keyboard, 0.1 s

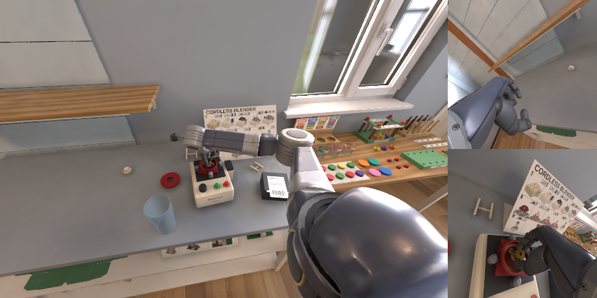R -72 508 534, 0 100 1, 30 0 95, 17, tips 15 29 124, 24 61 126, 6 63 126, -10 42 56, -22 42 51. L -510 323 118, -21 94 26, 57 34 -75, 15, tips 17 -25 106, 17 -68 108, 6 -44 74, -10 -40 66, -21 -39 59. Base. Head -33 39. Camera 656, 0 64 77, 100 0 0

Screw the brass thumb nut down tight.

R> e1 x15 thumb 0 2 -1 index 1 -1 0 middle 0 -1 -1 ring 0 1 0
